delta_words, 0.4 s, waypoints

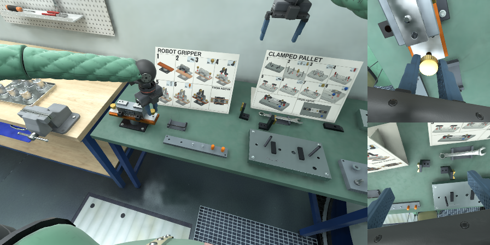R 367 299 684, 0 100 0, 99 0 -15, 110. L -147 577 556, 0 100 -1, 71 0 71, 26. Base. Head 8 49. Camera 1547, 0 77 64, 100 0 0

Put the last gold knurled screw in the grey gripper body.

R tipaway 0 L down 8 away 1 tipaway 0 close 26 B500500500 E500500
